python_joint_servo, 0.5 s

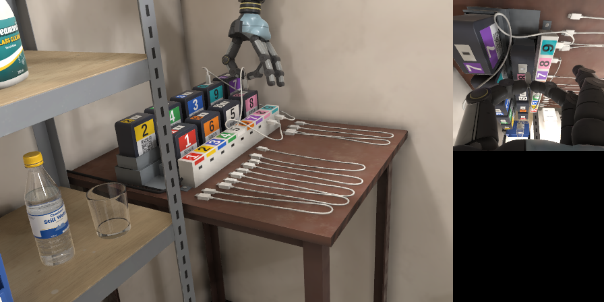R joints 31 74 -7 65 27 53 134, 743 -400 161, 2 28 -96, -99 12 1, 4, tips 0 -15 158, 30 94 176, 0 13 161, -30 95 176. Torso joints 821. Base. Camera 191 822 484, 43 -82 -37, -90 -43 -9
arm.servo_j([0.548, 1.284, -0.126, 1.138, 0.471, 0.923, 2.341])
arm.gripper.move(0.004)
arm.move_thumb(0.000, -0.015, 0.158)
arm.move_index(0.030, 0.094, 0.176)
arm.move_middle(0.000, 0.013, 0.161)
arm.move_ring(-0.030, 0.095, 0.176)
torso.move(0.821)
base.move(0.000, 0.000, 0.000)

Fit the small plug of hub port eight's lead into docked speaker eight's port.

arm.servo_j([0.533, 1.321, -0.136, 1.071, 0.466, 0.957, 2.373])
arm.gripper.move(0.000)
arm.move_thumb(0.000, -0.008, 0.154)
arm.move_index(0.030, 0.095, 0.176)
arm.move_middle(0.000, 0.002, 0.155)
